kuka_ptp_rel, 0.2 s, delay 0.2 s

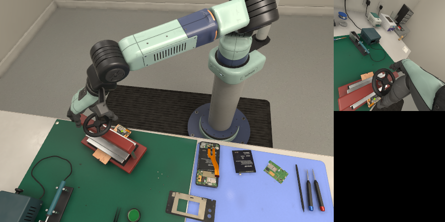R joints -44 51 -65 64 33 55 20, 710 98 201, -2 0 -100, 89 -45 -2, 96, tips 15 -11 123, 21 103 125, 4 105 125, -12 105 121, -28 103 103. Camera 671 524 742, -24 -50 -83, -83 55 -9

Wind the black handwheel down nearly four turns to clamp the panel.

PTP_REL {A1 11.51, A2 -0.48, A3 12.19, A4 -4.21, A5 7.05, A6 8.04, A7 -27.12}
SET_little({little_x -0.1, little_y 1.3, little_z 0.0})
